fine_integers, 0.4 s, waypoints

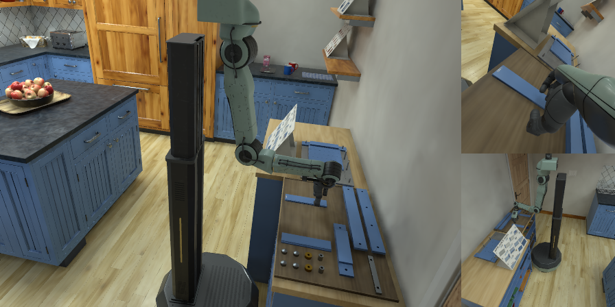R 478 18 54, 1 -1 -100, 9 100 -1, 30, tips 22 22 130, 22 90 132, 8 53 90, -13 48 79. Base. Camera 179 -1194 912, -8 87 -48, 99 12 6
47763,1830,5352,1410,31304,-93,3002,2152,2232,12982,2203,9030,13152,824,5258,8978,-1341,4800,7917,0,0,0

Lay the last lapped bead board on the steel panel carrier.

43897,-12785,4717,1317,31446,-1019,3011,2157,2222,12990,2204,9037,13156,826,5258,8988,-1322,4848,7867,4,1,-2
